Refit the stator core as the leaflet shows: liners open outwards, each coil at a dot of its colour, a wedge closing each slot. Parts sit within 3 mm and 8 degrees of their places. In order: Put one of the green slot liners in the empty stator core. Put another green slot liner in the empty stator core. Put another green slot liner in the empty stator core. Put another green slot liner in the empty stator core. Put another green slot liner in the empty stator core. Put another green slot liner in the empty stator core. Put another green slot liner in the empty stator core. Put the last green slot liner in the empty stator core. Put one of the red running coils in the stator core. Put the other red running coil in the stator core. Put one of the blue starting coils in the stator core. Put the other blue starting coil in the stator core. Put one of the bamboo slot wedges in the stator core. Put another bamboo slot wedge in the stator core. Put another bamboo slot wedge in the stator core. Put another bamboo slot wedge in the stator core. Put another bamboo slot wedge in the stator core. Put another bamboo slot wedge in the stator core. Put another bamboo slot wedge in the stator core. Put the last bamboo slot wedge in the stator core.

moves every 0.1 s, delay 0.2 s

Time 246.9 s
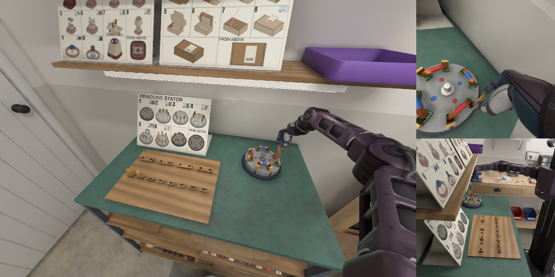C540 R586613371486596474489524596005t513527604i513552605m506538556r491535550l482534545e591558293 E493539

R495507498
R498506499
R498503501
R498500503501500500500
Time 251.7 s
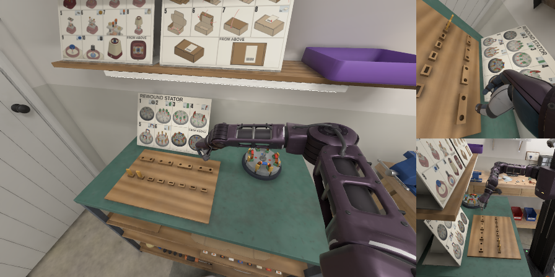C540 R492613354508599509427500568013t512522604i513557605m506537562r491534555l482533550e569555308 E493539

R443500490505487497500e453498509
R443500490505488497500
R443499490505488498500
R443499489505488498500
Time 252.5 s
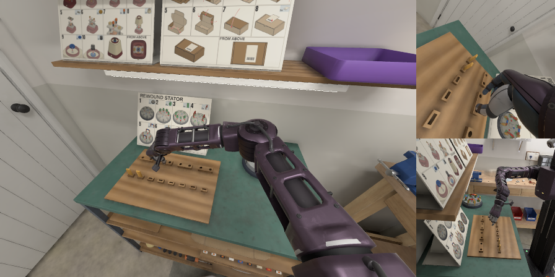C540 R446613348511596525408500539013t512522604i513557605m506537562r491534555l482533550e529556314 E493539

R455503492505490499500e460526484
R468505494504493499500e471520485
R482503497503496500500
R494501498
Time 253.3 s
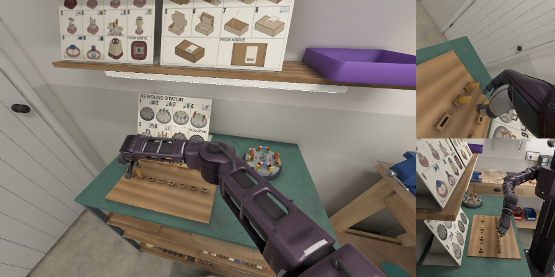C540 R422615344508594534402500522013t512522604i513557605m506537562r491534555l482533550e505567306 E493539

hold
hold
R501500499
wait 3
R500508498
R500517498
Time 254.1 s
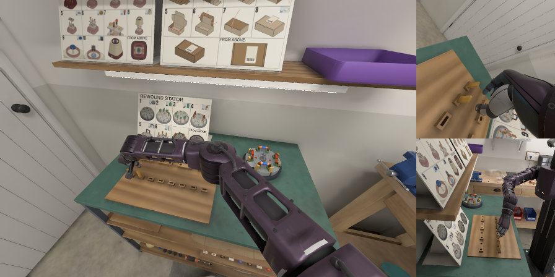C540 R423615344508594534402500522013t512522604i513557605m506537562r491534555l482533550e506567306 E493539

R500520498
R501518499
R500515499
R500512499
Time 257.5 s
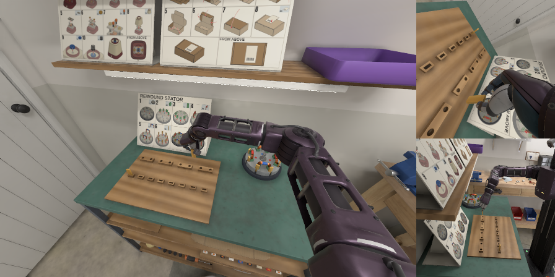C540 R485606359522594527408510538005t512526604i513552605m506537556r492535550l482534545e556560313 E493539

R554498513499505497500
R554498513499505497500e528495488
R553498513499504497500e527493487
R553498513499504497500
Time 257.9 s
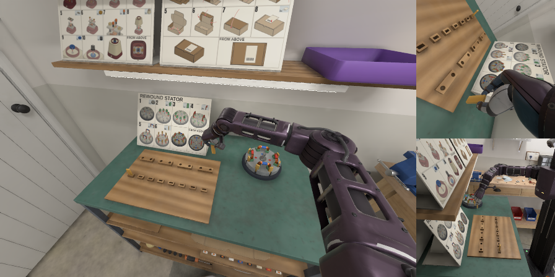C540 R507606365527593525411514544005t512526604i513552605m506537556r492535550l482534545e570560308 E493539

R553498513498504497500
R554496513498505497500
R554498513499505497500
R554498513499505498500
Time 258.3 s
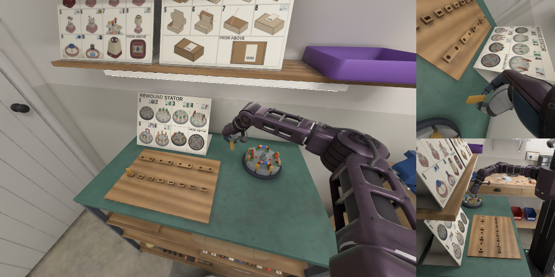C540 R530604371531593521414518548005t512526604i513552605m506537556r492535550l482534545e579557303 E493539

R554498513499504498500
R553498513499504497500e507498495
R553497513499504497500e504496497
R551500513499504497500
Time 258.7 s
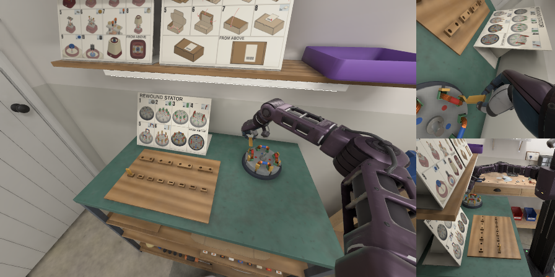C540 R552604376535592517418521553005t512526604i513552605m506537556r492535550l482534545e585558299 E493539

R548507512499504497500
R536513509499503498500
R519517504500502499500
R505515500
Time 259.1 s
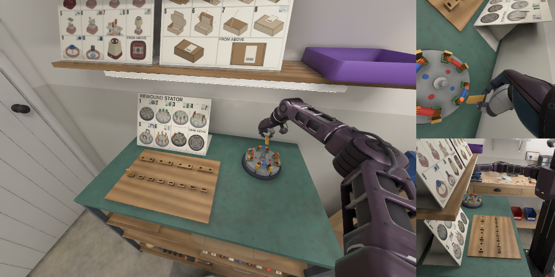C540 R573606382539591513422525557005t512526604i513552605m506537556r492535550l482534545e585558299 E493539

hold
R499501499500500499500
hold
hold
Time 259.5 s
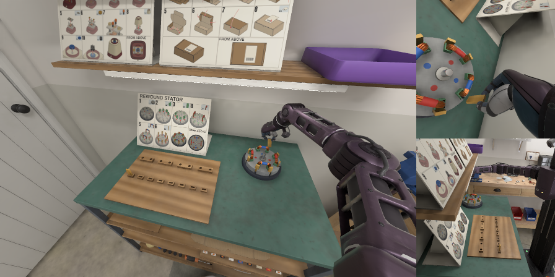C540 R576611382540591513423526558005t512526604i513552605m506537556r492535550l482534545e584561299 E493539

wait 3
R498499498
hold
hold
Rt501506499
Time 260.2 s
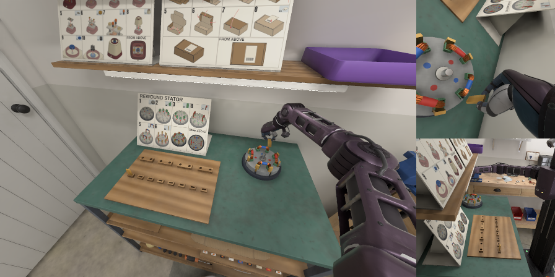C540 R576611382540591513423526558005t512526604i513552605m506537556r492535550l482534545e584561300 E493539

hold
hold
R498501499499501500500
R498503499499502500500
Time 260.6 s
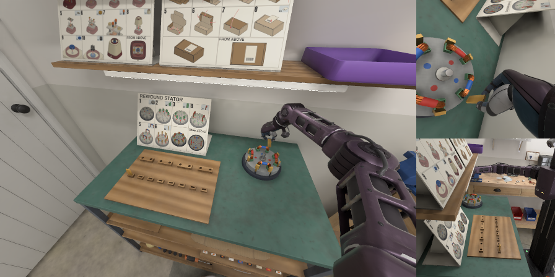C540 R576611382540591513423526558005t513526604i513552605m506537556r492535550l482534545e584561299 E493539

R498505498499502499500
R499506497
R498507496
R497507495
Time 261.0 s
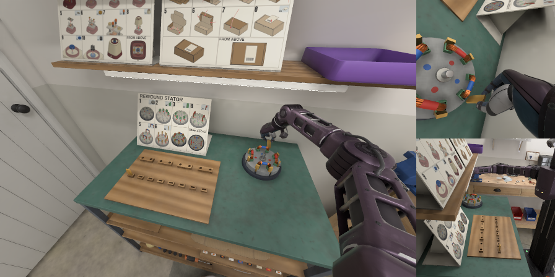C540 R576613382541591510424527559005t513526604i513552605m506537556r492535550l482534545e583562300 E493539

R497507496
R498505497
R497503500
R496500501501500501500
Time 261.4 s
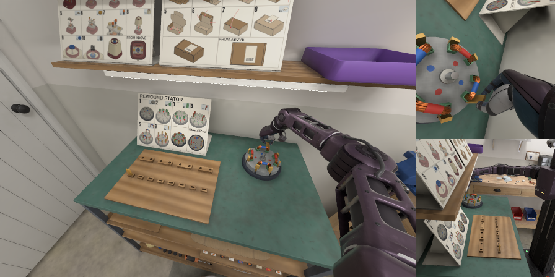C540 R575616381541591510424528559005t513526604i513552605m506537556r492535550l482534545e584563299 E493539

R497499500503500504500
R501499497505500506500
R504501495506500507500
R504503495506500508500
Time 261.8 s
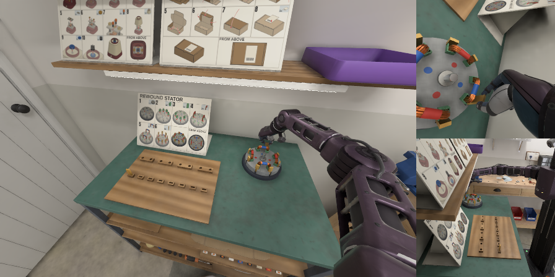C540 R574617381538592513423523560005t513526604i513552605m506537556r492535550l482534545e585564299 E493539

R504504496506500508500
R504505496506500508500
R504506496505500507500
R504507496505500506500
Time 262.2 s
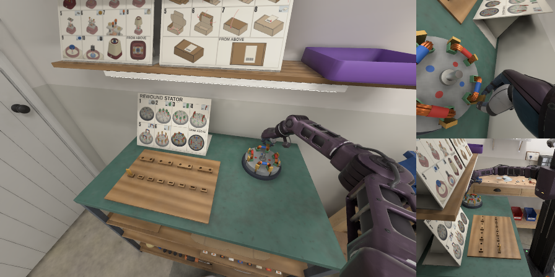C540 R576618380528594520422510561005t513526604i513552605m506537556r492535550l482534545e590566294 E493539

R502508497503500504500
R501507498
R500504499
hold
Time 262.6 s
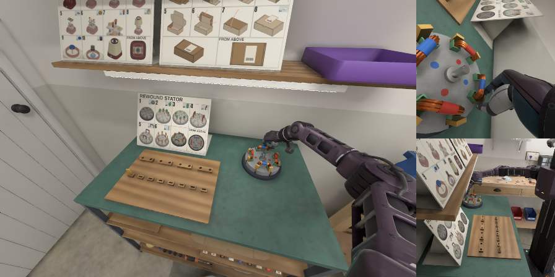C540 R577622380521594525421501561005t513526604i513552605m506537556r492535550l482534545e593569291 E493539

hold
R499500499t501504499i500497499
Rt500501500i500499500
Rt500499500i500501500
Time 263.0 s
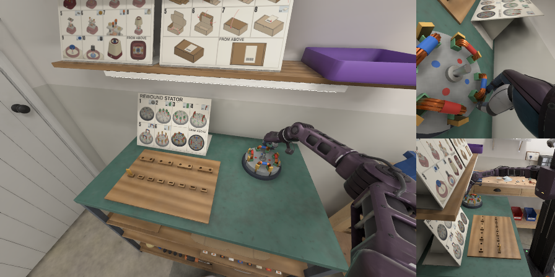C540 R577622380521594525421501562005t513526604i513552605m506537556r492535550l482534545e593570291 E493539

Rt500497500i500503500
Rt500496500i500504500
hold
Rm500500502r500500502l500500501
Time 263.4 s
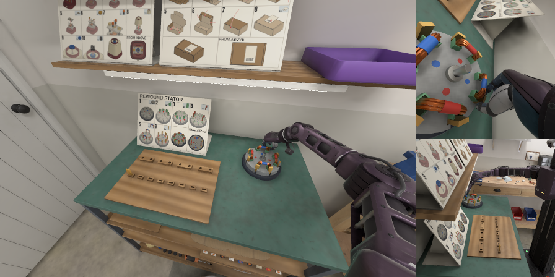C540 R577623380521594525421501562009t513524604i513554605m506537556r492535550l482534545e593570291 E493539

Rt500499500i500501500m500500504r500499504
R499498499m500500505l500500501
R499491499m500500502l500500501
R497484499m499500502r500500502l500500501
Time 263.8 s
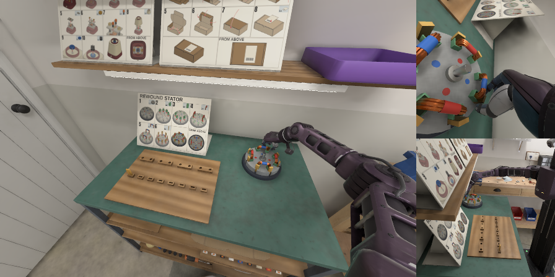C540 R577623380521594525421501562012t512522605i513557605m506537559r492534553l482534546e593570291 E493539

R487477497l500500501e504487499
R474475496501499499500m500500502l500500501e504485498
R459481495501498499500i499500500l500500501e500490501
R448490494501498499500m500500501l500500501e496494504
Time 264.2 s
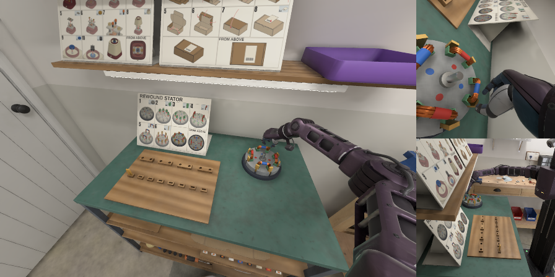C540 R574616379521594526421501561013t512522605i513557605m505537561r492534555l482534547e593567290 E493539

R443497493501498499500l501499502
R441500493502497499500l501499502
R442500493502497499500
R441500493502498499500
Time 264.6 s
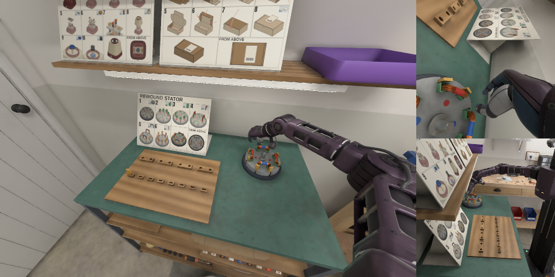C540 R554612377522593528419502559013t512522605i512557606m505536562r492534555l482533549e592564292 E493539

R442500493502498499500
R442500493502497500500e476499518
R443500492501497500500e473501518
R442500492502498499500e470502518
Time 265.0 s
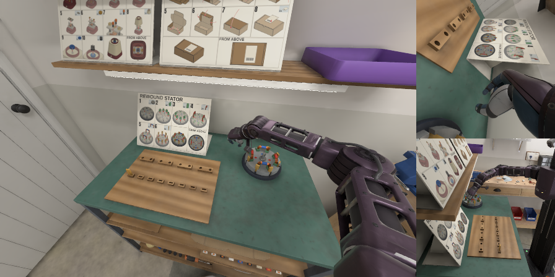C540 R530613375523592531417501556013t512522605i512557606m505536562r492534555l482533550e585565299 E493539

R442500492502498499500
R442500493502498499500
R443499493502498499500
R443500493502497499500
